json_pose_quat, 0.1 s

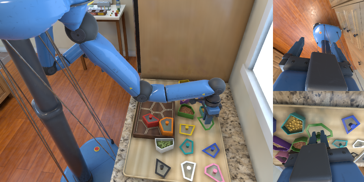R 481 -545 75, 0 0 -100, -55 -84 0, 16. L 300 215 87, 0 0 -100, 0 -100 0, 94. Base. Camera -165 -874 882, 42 61 -67, 79 -61 -5
{"right": {"position": [0.481, -0.545, 0.075], "rotation": [0.001, 0.958, -0.287, 0.000], "gripper": 0.016}, "left": {"position": [0.300, 0.215, 0.087], "rotation": [0.001, -1.000, 0.000, 0.000], "gripper": 0.094}, "base": [0.000, 0.000, 0.000]}

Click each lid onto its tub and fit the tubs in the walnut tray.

{"right": {"position": [0.490, -0.499, 0.087], "rotation": [0.001, 0.997, -0.081, -0.004], "gripper": 0.000}, "left": {"position": [0.300, 0.216, 0.087]}}
